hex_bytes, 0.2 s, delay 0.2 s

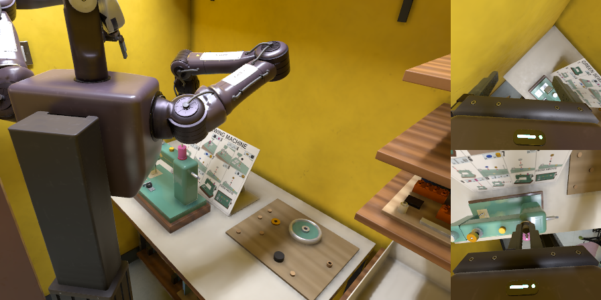R -110 503 987, 1 100 1, 66 0 -76, 13. L -456 269 1257, 5 92 38, 99 -1 -11, 110. Base. Camera 822, 3 48 88, 100 -6 0

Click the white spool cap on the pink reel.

7C5803810800800800FF77FC7FB7FE800800800000800800800
